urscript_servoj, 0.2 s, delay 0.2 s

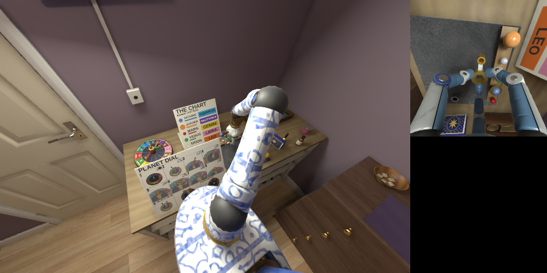R joints 60 43 23 101 -24 41 6, 413 -323 99, 1 0 -100, 86 -51 1, 22, tips 0 -18 146, 18 10 146, -16 10 146. Torso joints 588. Base. Camera 7 112 809, 56 -33 -76, -50 -87 0
servoj([1.0433, 0.7475, 0.4022, 1.7625, -0.4167, 0.7092, 0.1116])
rq_move(215)
set_thumb([0.000, -0.018, 0.146])
set_index([0.018, 0.010, 0.146])
set_middle([-0.016, 0.010, 0.146])
set_torso([0.588])
set_base([0.000, 0.000, 0.0000])

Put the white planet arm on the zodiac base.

servoj([1.0022, 0.6616, 0.5057, 1.8090, -0.4358, 0.7781, 0.0391])
rq_move(241)
set_thumb([0.000, 0.007, 0.131])
set_index([-0.015, -0.007, 0.123])
set_middle([0.014, -0.008, 0.123])
